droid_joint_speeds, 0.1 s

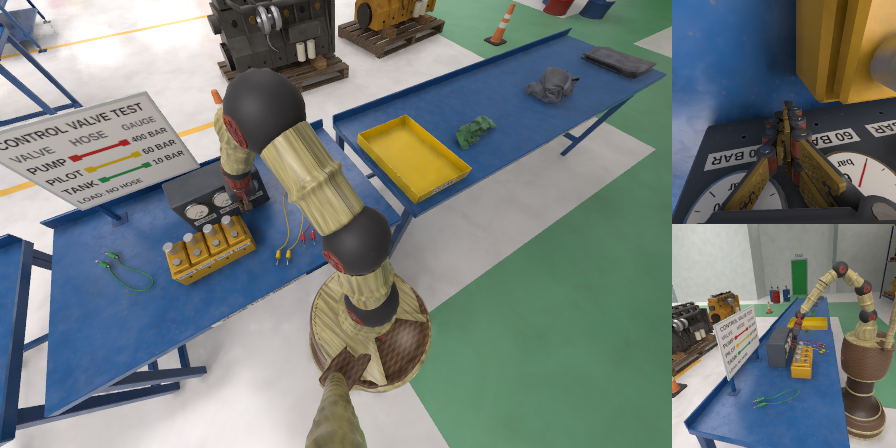R joints 2 18 24 100 16 23 1, 635 12 60, 27 10 -96, 26 95 17, 0. Torso joints 197. Base. Camera 8 143 822, 34 -37 -86, -74 -67 0

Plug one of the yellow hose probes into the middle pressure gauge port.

[-0.02, 0.15, -0.07, -0.17, -0.08, 0.09, 0.10, 1.00, 0.000, 0.000, 0.000, 0.00]
